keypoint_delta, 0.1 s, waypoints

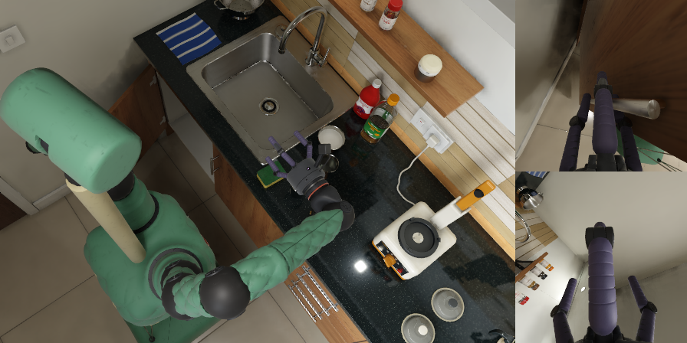R 123 1061 533, -58 7 81, -81 -4 -58, 102. L -626 1896 925, 60 70 40, 78 -62 -8, 40. Camera 2508, 6 92 39, 100 -7 0

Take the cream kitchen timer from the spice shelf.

R500500500501500501501500501 L486479491499499501499499501
